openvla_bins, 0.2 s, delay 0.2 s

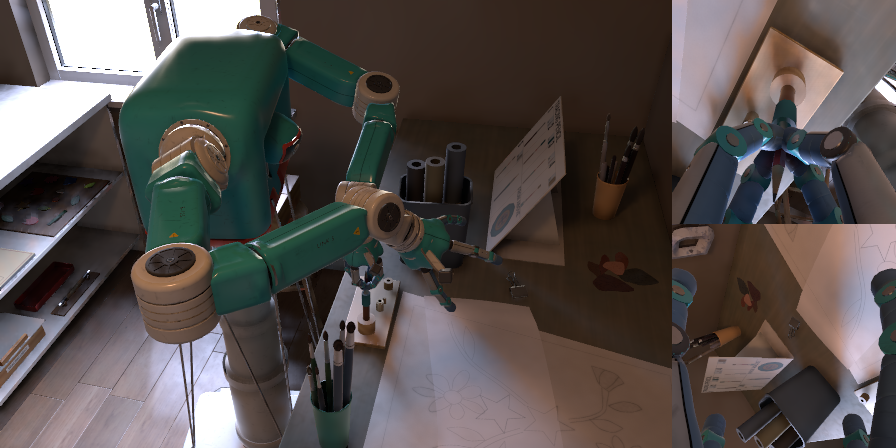R 193 62 1028, 67 37 65, -72 10 68, 126, tips 0 -73 123, 72 0 123, 0 73 123, -72 0 123. L 61 126 1336, 10 81 58, -48 55 -68, 0, tips 0 5 122, 7 0 121, 0 -9 121, -6 0 121. Base. Camera 1031, -4 -81 -59

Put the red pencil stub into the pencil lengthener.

128 128 128 128 128 128 255 128 128 128 128 128 128 128 128 128 128 128 128 127 121 122 128 128 128 0 128 128 128 128 128 128 128 128 128 128 128 128 128 128 128
